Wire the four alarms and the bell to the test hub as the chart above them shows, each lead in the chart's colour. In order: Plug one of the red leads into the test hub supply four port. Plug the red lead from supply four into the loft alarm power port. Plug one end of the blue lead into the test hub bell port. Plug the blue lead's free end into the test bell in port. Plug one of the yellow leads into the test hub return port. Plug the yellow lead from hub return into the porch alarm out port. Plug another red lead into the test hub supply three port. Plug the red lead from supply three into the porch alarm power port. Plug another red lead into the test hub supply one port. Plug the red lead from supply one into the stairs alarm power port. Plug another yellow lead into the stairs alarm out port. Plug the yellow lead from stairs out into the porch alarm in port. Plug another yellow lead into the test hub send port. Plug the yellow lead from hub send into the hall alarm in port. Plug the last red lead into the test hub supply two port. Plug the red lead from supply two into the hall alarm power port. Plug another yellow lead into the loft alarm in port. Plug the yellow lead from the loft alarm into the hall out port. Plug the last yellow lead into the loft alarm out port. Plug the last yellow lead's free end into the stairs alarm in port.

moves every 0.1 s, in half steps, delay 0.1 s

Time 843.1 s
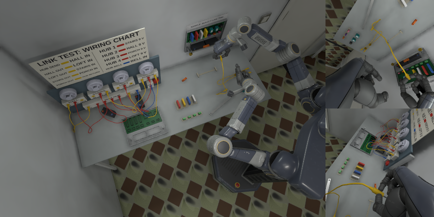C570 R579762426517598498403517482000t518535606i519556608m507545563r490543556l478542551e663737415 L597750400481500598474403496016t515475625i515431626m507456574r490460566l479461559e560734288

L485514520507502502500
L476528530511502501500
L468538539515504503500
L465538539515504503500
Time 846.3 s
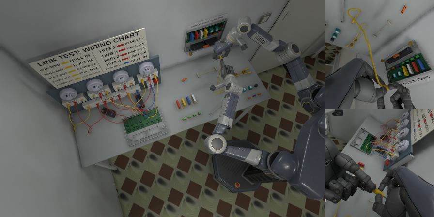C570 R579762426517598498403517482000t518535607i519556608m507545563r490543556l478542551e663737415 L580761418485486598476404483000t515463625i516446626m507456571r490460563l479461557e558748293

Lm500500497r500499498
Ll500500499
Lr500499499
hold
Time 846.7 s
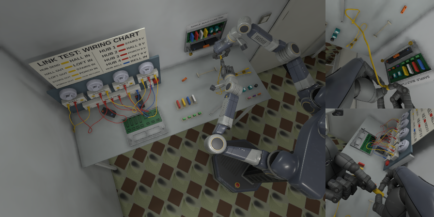C570 R579762426517598498403517482000t518535607i519555608m507545563r490543556l478542551e663737415 L580761418485486598476404483000t515465625i516448626m507456568r490459561l479460555e558748293

hold
hold
hold
hold
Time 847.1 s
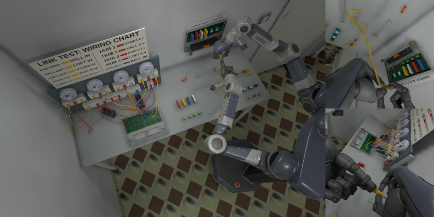C570 R579762426517598498403517482001t518535607i519555607m507545563r490543556l478542551e663737415 L580761418485486598476404483000t515465625i516448626m507456568r490459560l479460554e558748293

hold
hold
hold
Rt500510496i503487490
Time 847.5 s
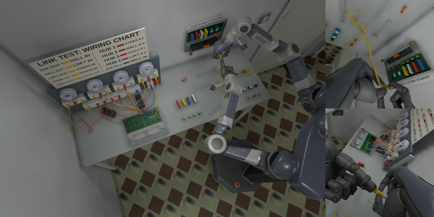C570 R579762426517598498403517482001t518535607i519555607m507545563r490543556l478542551e663737415 L580761418485486598476404483000t515465625i516448626m507456568r490459560l479460554e558748293

Rt500505498i501493496
Rt500499500i501500500
Rt500498500i500502500
Rt500497501i500503500
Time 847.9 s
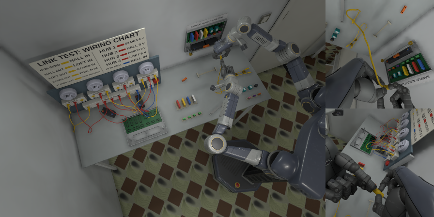C570 R579762426517598498403517482003t518533607i519556608m507545563r490543556l478542551e663737415 L580761418485486598476404483000t515465625i516448626m507456568r490459560l479460554e558748293

Rt500496500i499504500
Rt500492499i499510500m500499503r500498502l500499502
Ri499509500m500498507r500499504l500499503
Rt499498500i499506500m500498507r500498507l501498506
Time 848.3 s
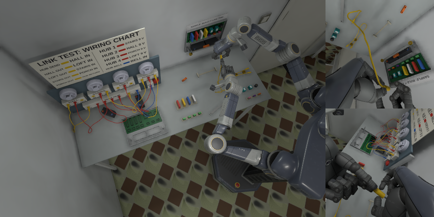C570 R579762426517598498403517482012t518527606i518564608m507545564r490542557l478541552e663737415 L580761418485486598476404483000t514465625i517448626m507456568r490459560l479460554e558748293

Rm500499507l500499504
Rm500500505r500500504
R502496499r500500502l500500502
R501490504r500500502
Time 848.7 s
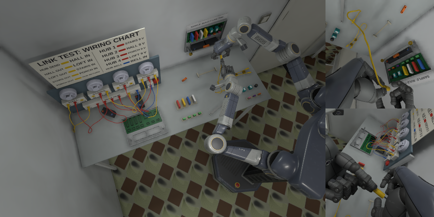C570 R579762426517598498403517482013t517527607i517567608m507543573r490541563l478540557e663737415 L580761418485486598476404483000t514465625i517449626m507456568r490459560l479460554e558748293

R500478513m500500501
R498464523r500500502l501500501
R504466527500504500500r500499501 L508498491
R517484527501510502500r500499501l500500501 L517498483
